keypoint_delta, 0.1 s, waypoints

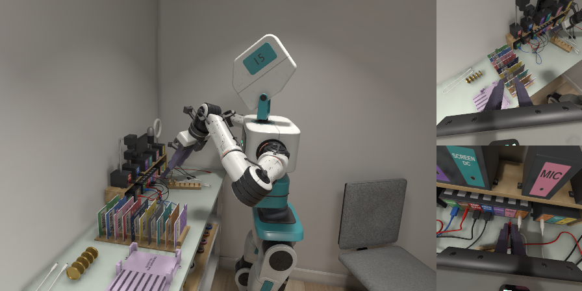R -295 725 1706, -57 82 10, 17 0 99, 8. L -138 398 1053, -47 82 33, 58 0 81, 30. Base. Camera 767, 2 29 96, 100 -5 0

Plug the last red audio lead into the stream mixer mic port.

R499506496501499507498499492 L500500500 B500500500
